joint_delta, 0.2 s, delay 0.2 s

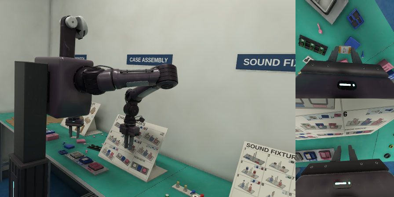R joints 107 53 -127 133 -66 -8 -15, 320 -200 150, 0 0 -100, 1 -100 0, 23. L joints 70 81 -103 132 -67 -23 -6, 273 289 91, 0 0 -100, -61 79 0, 40. Torso joints 786. Base. Camera -439 -958 550, 76 64 -12, 65 -75 8

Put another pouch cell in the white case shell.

R501501500501500500500500 L566344468461462520228497 B500500500
